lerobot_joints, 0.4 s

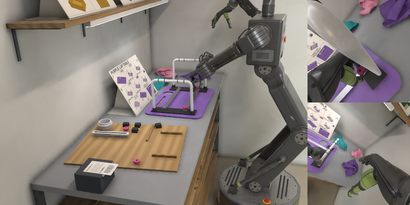R joints 52 79 -7 129 -94 103 -139, 353 -346 410, -1 0 -100, 100 -1 -1, 96, tips 15 -12 123, 21 106 124, 4 106 125, -13 107 122, -28 104 102. L joints 55 0 -83 81 26 -80 72, 450 -118 46, -13 1 -99, -98 16 13, 17, tips 13 -25 124, 15 -69 125, 7 -44 69, -10 -42 62, -22 -41 55. Torso joints 465. Base. Camera -176 1846 742, 41 -84 -36, -91 -42 -5
{"right_j1.pos": 51.9, "right_j2.pos": 78.7, "right_j3.pos": -7.4, "right_j4.pos": 129.3, "right_j5.pos": -93.7, "right_j6.pos": 103.3, "right_j7.pos": -138.7, "right_grip.pos": 100, "right_thumb_x.pos": 15.0, "right_thumb_y.pos": -12.1, "right_thumb_z.pos": 123.1, "right_index_x.pos": 21.1, "right_index_y.pos": 105.7, "right_index_z.pos": 124.2, "right_middle_x.pos": 4.0, "right_middle_y.pos": 106.3, "right_middle_z.pos": 125.3, "right_ring_x.pos": -12.5, "right_ring_y.pos": 106.7, "right_ring_z.pos": 121.6, "right_little_x.pos": -28.1, "right_little_y.pos": 104.4, "right_little_z.pos": 102.2, "left_j1.pos": 55.0, "left_j2.pos": -0.3, "left_j3.pos": -83.2, "left_j4.pos": 81.0, "left_j5.pos": 26.2, "left_j6.pos": -80.1, "left_j7.pos": 72.1, "left_grip.pos": 17, "left_thumb_x.pos": 13.3, "left_thumb_y.pos": -25.3, "left_thumb_z.pos": 124.3, "left_index_x.pos": 15.4, "left_index_y.pos": -69.1, "left_index_z.pos": 125.1, "left_middle_x.pos": 6.5, "left_middle_y.pos": -44.5, "left_middle_z.pos": 69.3, "left_ring_x.pos": -9.8, "left_ring_y.pos": -42.1, "left_ring_z.pos": 61.8, "left_little_x.pos": -22.0, "left_little_y.pos": -40.6, "left_little_z.pos": 55.5, "t1.pos": 464.9, "forward.pos": 0.0, "left.pos": 0.0, "turn_left.pos": 0.0}

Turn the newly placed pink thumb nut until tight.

{"right_j1.pos": 51.9, "right_j2.pos": 78.7, "right_j3.pos": -7.4, "right_j4.pos": 129.3, "right_j5.pos": -93.7, "right_j6.pos": 103.3, "right_j7.pos": -138.7, "right_grip.pos": 100, "right_thumb_x.pos": 14.9, "right_thumb_y.pos": -12.0, "right_thumb_z.pos": 123.1, "right_index_x.pos": 21.1, "right_index_y.pos": 105.6, "right_index_z.pos": 124.3, "right_middle_x.pos": 3.9, "right_middle_y.pos": 106.3, "right_middle_z.pos": 125.3, "right_ring_x.pos": -12.6, "right_ring_y.pos": 106.7, "right_ring_z.pos": 121.6, "right_little_x.pos": -28.2, "right_little_y.pos": 104.3, "right_little_z.pos": 102.2, "left_j1.pos": 55.0, "left_j2.pos": -0.3, "left_j3.pos": -83.2, "left_j4.pos": 81.0, "left_j5.pos": 26.2, "left_j6.pos": -80.1, "left_j7.pos": 72.2, "left_grip.pos": 0, "left_thumb_x.pos": 11.7, "left_thumb_y.pos": -41.8, "left_thumb_z.pos": 120.9, "left_index_x.pos": 18.5, "left_index_y.pos": -52.3, "left_index_z.pos": 122.1, "left_middle_x.pos": 6.5, "left_middle_y.pos": -44.4, "left_middle_z.pos": 68.5, "left_ring_x.pos": -9.9, "left_ring_y.pos": -42.1, "left_ring_z.pos": 61.5, "left_little_x.pos": -21.7, "left_little_y.pos": -40.6, "left_little_z.pos": 55.0, "t1.pos": 464.9, "forward.pos": 0.1, "left.pos": 0.0, "turn_left.pos": 0.0}
